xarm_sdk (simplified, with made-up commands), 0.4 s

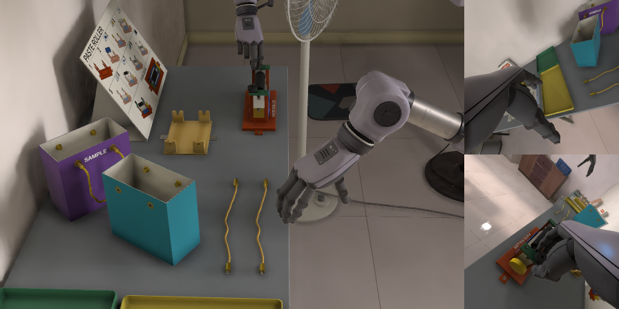R 313 -556 127, 1 -1 -100, 5 100 -1, 31, tips 15 24 125, 22 69 125, 5 70 125, -11 40 66, -27 38 59. L 400 320 287, 0 0 -100, -100 0 0, 96, tips 15 12 123, 26 -105 124, 5 -106 125, -16 -106 122, -40 -102 103. Base. Camera 697 1205 1041, -14 -81 -57, -98 19 -3
right.set_servo_cartesian([313.4, -555.7, 127.2, -179.4, 0.8, 177.1])
right.set_gripper_position(274)
right.move_thumb(14.7, 23.8, 124.6)
right.move_index(22.5, 69.3, 125.4)
right.move_middle(5.0, 70.1, 125.1)
right.move_ring(-11.3, 40.3, 65.7)
right.move_little(-27.1, 37.9, 59.3)
left.set_servo_cartesian([399.8, 320.2, 286.7, 180.0, 0.0, -89.8])
left.set_gripper_position(850)
left.move_thumb(15.0, 12.0, 123.1)
left.move_index(25.9, -105.4, 124.4)
left.move_middle(5.0, -106.2, 125.3)
left.move_ring(-16.1, -106.3, 121.7)
left.move_little(-39.7, -102.0, 103.2)
base.move(0.0, 0.0, 0.0)

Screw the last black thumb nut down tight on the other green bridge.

right.set_servo_cartesian([313.8, -554.4, 128.6, -179.7, -0.5, 211.7])
right.move_thumb(14.8, 24.3, 124.1)
right.move_index(22.1, 69.2, 125.3)
right.move_middle(5.0, 69.8, 125.1)
right.move_ring(-11.4, 40.3, 65.8)
right.move_little(-27.4, 37.9, 59.4)
left.set_servo_cartesian([400.0, 320.4, 286.8, 180.0, -0.1, -89.8])
base.move(0.0, 0.1, 0.0)
